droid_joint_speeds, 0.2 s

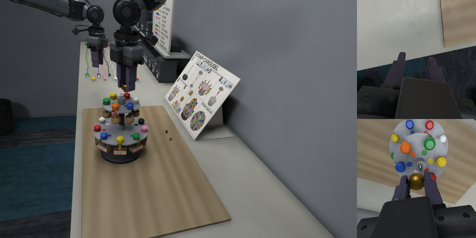R joints 63 53 -124 131 -51 -48 -40, 170 -231 261, 0 0 -100, -28 96 0, 29. L joints -34 7 -6 116 -14 -82 -18, 223 214 194, 0 0 -100, -65 -76 0, 40. Torso joints 720. Base. Camera -113 -877 537, 54 70 -48, 82 -56 11

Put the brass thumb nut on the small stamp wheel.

[-0.16, -0.09, 0.06, 0.08, -0.09, -0.17, -0.28, 1.00, 0.00, -0.01, 0.01, 0.02, -0.01, -0.01, -0.01, 0.57, -0.005, 0.000, 0.000, 0.00]
